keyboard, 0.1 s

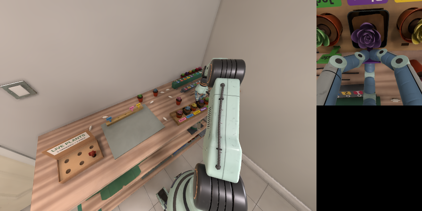R 334 602 657, 0 100 6, -100 0 7, 2, tips 0 -8 147, 8 3 147, -9 6 148. Base. Head -33 46. Camera 1535, 0 72 69, 100 0 0

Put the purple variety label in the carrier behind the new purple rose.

> z6 thumb 0 -2 0 index 2 1 0 middle -2 1 0
